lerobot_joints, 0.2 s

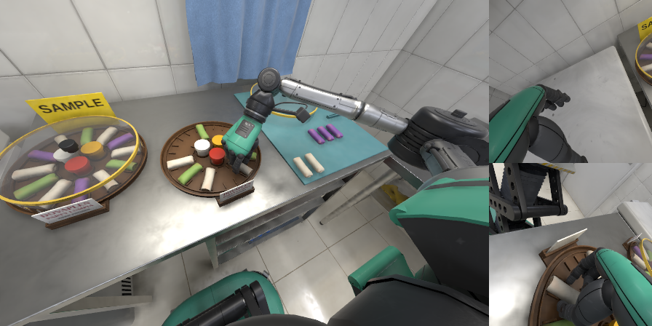R joints 84 64 -73 107 117 -83 -80, 424 -186 21, 0 0 -100, -50 87 0, 17, tips 15 24 124, 15 67 125, 7 44 63, -10 43 56, -22 42 51. L joints 120 108 -57 119 91 -102 27, 337 480 299, 0 0 -100, -94 -33 0, 96, tips 15 12 123, 21 -106 124, 4 -106 125, -13 -107 122, -28 -104 102. Torso joints 154. Base. Head -26 38. Camera 181 -38 387, 53 -34 -78, -43 -90 11
{"right_j1.pos": 83.7, "right_j2.pos": 63.5, "right_j3.pos": -73.5, "right_j4.pos": 107.5, "right_j5.pos": 117.4, "right_j6.pos": -83.1, "right_j7.pos": -79.5, "right_grip.pos": 18, "right_thumb_x.pos": 15.1, "right_thumb_y.pos": 23.6, "right_thumb_z.pos": 123.9, "right_index_x.pos": 15.4, "right_index_y.pos": 67.0, "right_index_z.pos": 125.1, "right_middle_x.pos": 7.0, "right_middle_y.pos": 44.5, "right_middle_z.pos": 63.2, "right_ring_x.pos": -10.1, "right_ring_y.pos": 43.3, "right_ring_z.pos": 55.5, "right_little_x.pos": -22.0, "right_little_y.pos": 41.8, "right_little_z.pos": 50.8, "left_j1.pos": 120.4, "left_j2.pos": 108.5, "left_j3.pos": -57.0, "left_j4.pos": 119.2, "left_j5.pos": 91.0, "left_j6.pos": -102.3, "left_j7.pos": 27.1, "left_grip.pos": 100, "left_thumb_x.pos": 15.1, "left_thumb_y.pos": 12.0, "left_thumb_z.pos": 123.1, "left_index_x.pos": 21.1, "left_index_y.pos": -105.7, "left_index_z.pos": 124.2, "left_middle_x.pos": 4.0, "left_middle_y.pos": -106.2, "left_middle_z.pos": 125.3, "left_ring_x.pos": -12.5, "left_ring_y.pos": -106.9, "left_ring_z.pos": 121.5, "left_little_x.pos": -28.1, "left_little_y.pos": -104.4, "left_little_z.pos": 102.2, "t1.pos": 154.2, "forward.pos": 0.0, "left.pos": 0.0, "turn_left.pos": 0.0, "pan.pos": -26.0, "tilt.pos": 38.5}

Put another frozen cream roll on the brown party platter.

{"right_j1.pos": 83.8, "right_j2.pos": 63.5, "right_j3.pos": -73.3, "right_j4.pos": 107.5, "right_j5.pos": 117.5, "right_j6.pos": -83.3, "right_j7.pos": -79.4, "right_grip.pos": 18, "right_thumb_x.pos": 16.1, "right_thumb_y.pos": 24.5, "right_thumb_z.pos": 123.9, "right_index_x.pos": 15.4, "right_index_y.pos": 69.7, "right_index_z.pos": 125.1, "right_middle_x.pos": 7.0, "right_middle_y.pos": 44.5, "right_middle_z.pos": 63.1, "right_ring_x.pos": -10.4, "right_ring_y.pos": 42.8, "right_ring_z.pos": 55.6, "right_little_x.pos": -21.4, "right_little_y.pos": 41.4, "right_little_z.pos": 51.3, "left_j1.pos": 120.4, "left_j2.pos": 108.5, "left_j3.pos": -57.0, "left_j4.pos": 119.2, "left_j5.pos": 91.0, "left_j6.pos": -102.3, "left_j7.pos": 27.1, "left_grip.pos": 100, "left_thumb_x.pos": 15.1, "left_thumb_y.pos": 12.0, "left_thumb_z.pos": 123.1, "left_index_x.pos": 21.1, "left_index_y.pos": -105.7, "left_index_z.pos": 124.2, "left_middle_x.pos": 4.0, "left_middle_y.pos": -106.2, "left_middle_z.pos": 125.3, "left_ring_x.pos": -12.5, "left_ring_y.pos": -106.9, "left_ring_z.pos": 121.5, "left_little_x.pos": -28.2, "left_little_y.pos": -104.4, "left_little_z.pos": 102.2, "t1.pos": 154.2, "forward.pos": 0.0, "left.pos": 0.1, "turn_left.pos": 0.0, "pan.pos": -26.0, "tilt.pos": 38.5}
